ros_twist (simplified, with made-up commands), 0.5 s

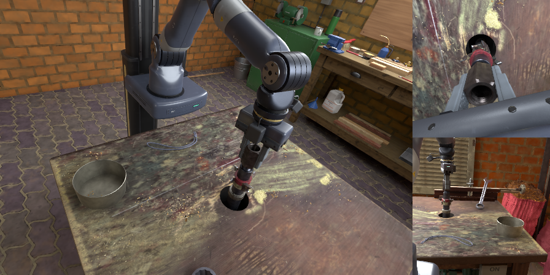R 623 -105 164, 0 0 -100, 98 17 0, 35. Camera 822 -488 529, -54 57 -62, 62 77 16

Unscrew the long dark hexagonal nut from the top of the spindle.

twist: {linear: {x: 0.000, y: 0.000, z: 0.001}, angular: {x: 0.00, y: -0.01, z: 2.07}}
gripper: {position: 0.000}
